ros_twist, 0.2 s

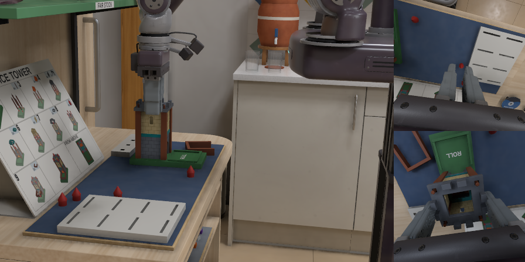R 488 22 164, -1 0 -100, -3 100 0, 85. L 420 281 209, 0 0 -100, -5 100 0, 16. Base. Camera 112 1452 467, 18 -95 -25, -98 -19 2

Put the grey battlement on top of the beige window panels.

right_twist: {linear: {x: -0.001, y: 0.002, z: 0.000}, angular: {x: 0.00, y: 0.00, z: 0.00}}
right_gripper: {position: 0.094}
left_twist: {linear: {x: 0.000, y: 0.000, z: 0.000}, angular: {x: 0.00, y: 0.00, z: 0.00}}
left_gripper: {position: 0.016}
cmd_vel: {linear: {x: 0.000, y: 0.000}, angular: {z: 0.00}}
